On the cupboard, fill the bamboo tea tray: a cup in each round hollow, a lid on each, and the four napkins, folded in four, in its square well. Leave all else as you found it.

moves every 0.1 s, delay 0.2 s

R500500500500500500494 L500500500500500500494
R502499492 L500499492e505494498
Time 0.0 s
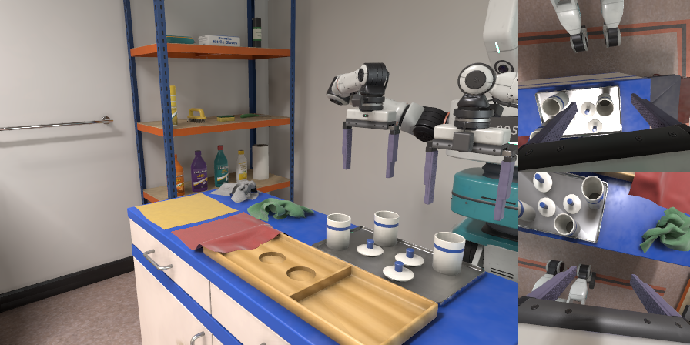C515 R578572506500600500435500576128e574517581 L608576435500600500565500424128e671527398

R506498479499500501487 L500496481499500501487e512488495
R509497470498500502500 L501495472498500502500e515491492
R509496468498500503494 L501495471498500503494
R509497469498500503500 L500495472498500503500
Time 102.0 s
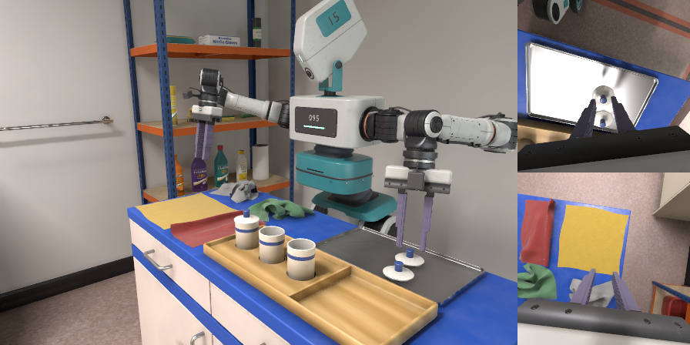C515 R453572563487599490440500580040e459523643 L584599438492599485588500452036e654543485

hold
L500500500
hold
L500500500500500500497
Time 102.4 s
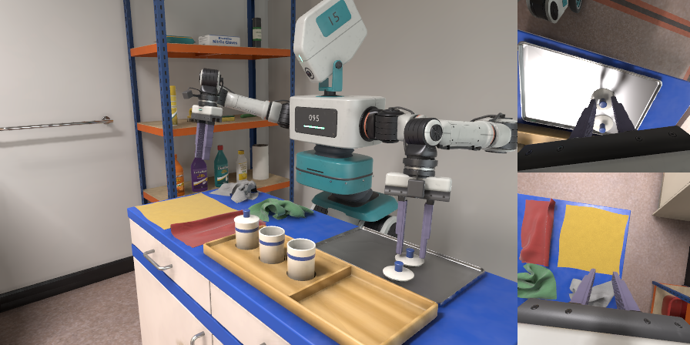C515 R453572563486599490440500580040e459523643 L584602438492599485588500452036e654543485

hold
L500500500500500500497
L500500500500500500497
hold
L500500500500500500497
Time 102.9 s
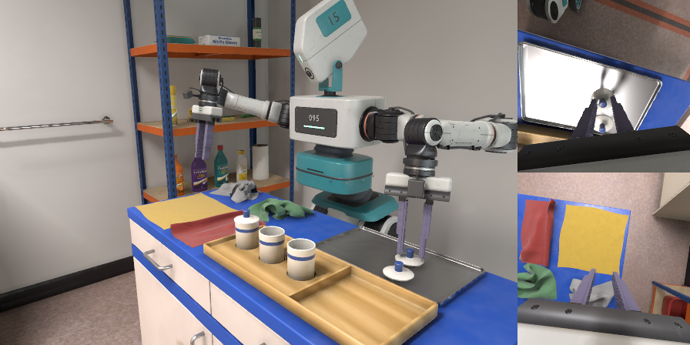C515 R453572563486599490440500580040e459523643 L584602438492599485588500452030e654543485

hold
L500500500500500500497
hold
L500500500500500500497
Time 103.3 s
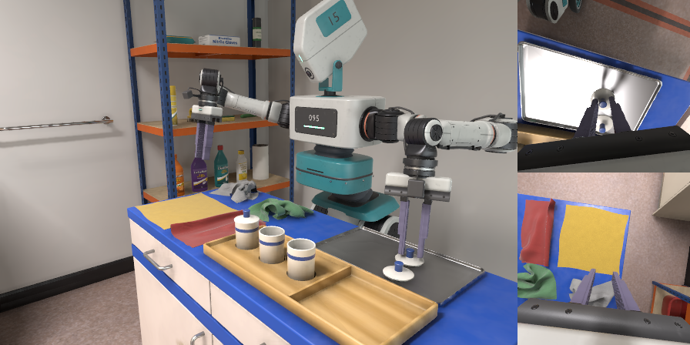C515 R453572563486599490440500580040e459523643 L584602438492599485588500452024e654543485

hold
L500500500500500500497
hold
L500500500500500500497
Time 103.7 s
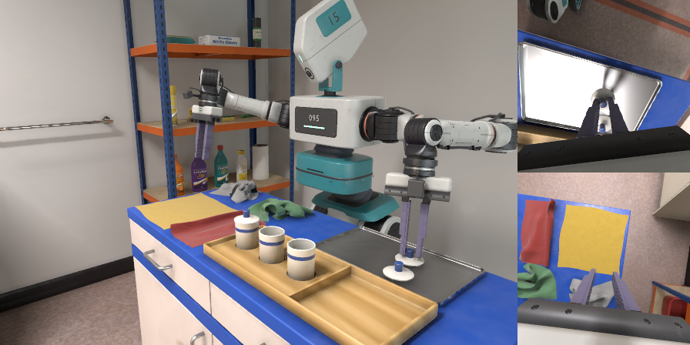C515 R453572563486599490440500580040e459523643 L584602438492599485588500452021e654543485

hold
L500500500500500500497
L500500500500500500497
L500500500500500500497
L500500500500500500497
L500500500500500500497
L500500500500500500497
L500498500500500500497
L499493500500500500497
L498486500500500500497
L497483500500500501497
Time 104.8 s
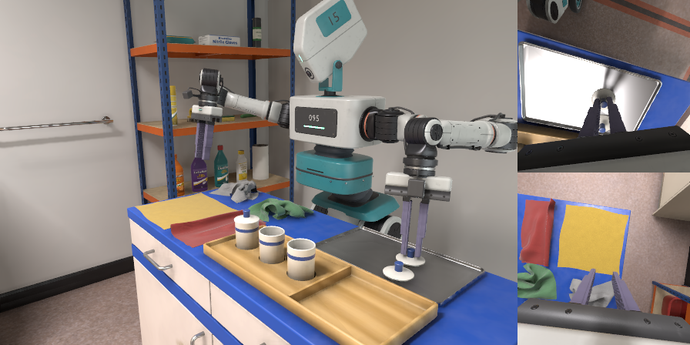C515 R453572563486599490440500580040e459523643 L584602438492599485588500452017e654543485

L497483500500500501497
L496485500500501500497
L494485500500501500497
L490485500500500500497
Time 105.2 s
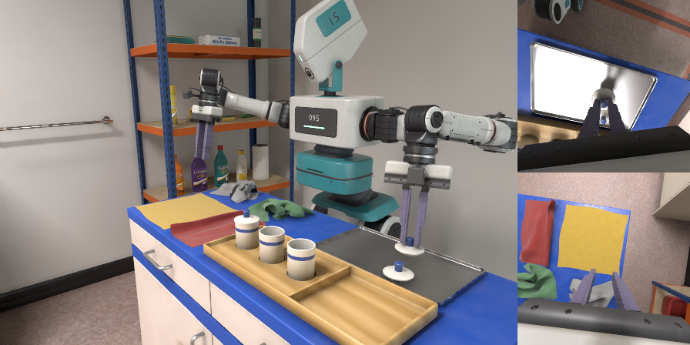C515 R453572563486599490440500580040e459523643 L583595438491598485588500452017e653543484

L485485500500500500497
L478484501
L472484501
L466484501499499500497e470495485
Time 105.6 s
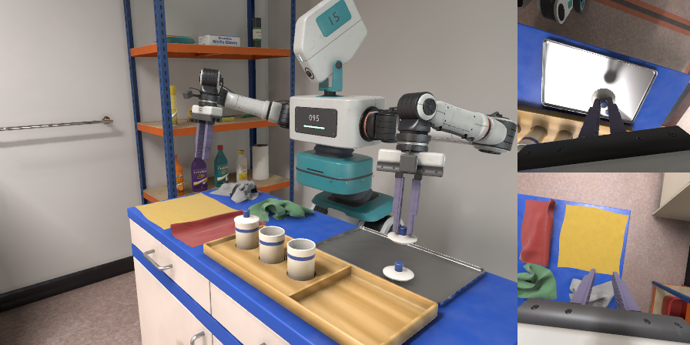C515 R453572563486599490440500580040e459523643 L578588438491599485588500452017e649543481

L462485501e466493485
L460487501e464492486
L460489501
L461492502
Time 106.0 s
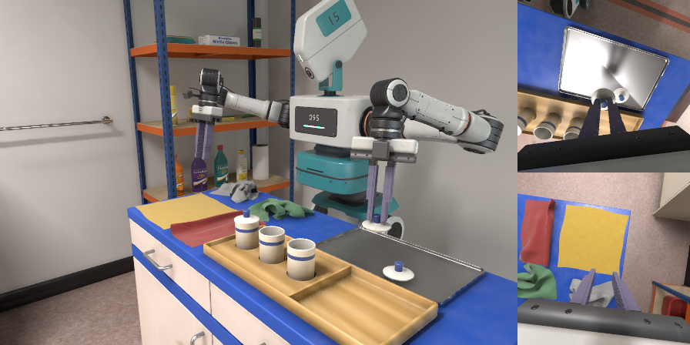C515 R453572563486599490440500580040e459523643 L562581438492598485588500452017e636541474

L462494502
L463496501
L464498501500501500497
L463499502
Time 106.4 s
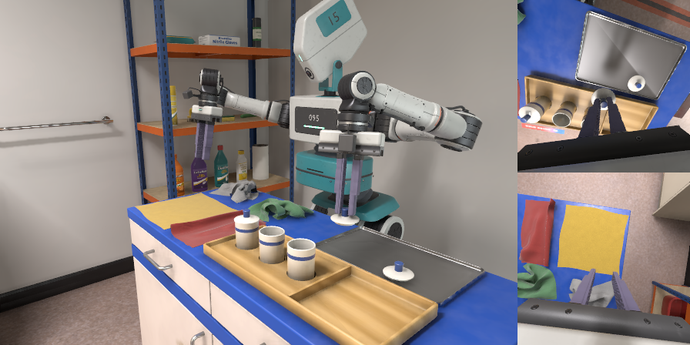C515 R453572563486599490440500580040e459523643 L545578439492598485588500452017e620539470

L461499502
L461499501499500501497
L462499501
L466499502499500501497
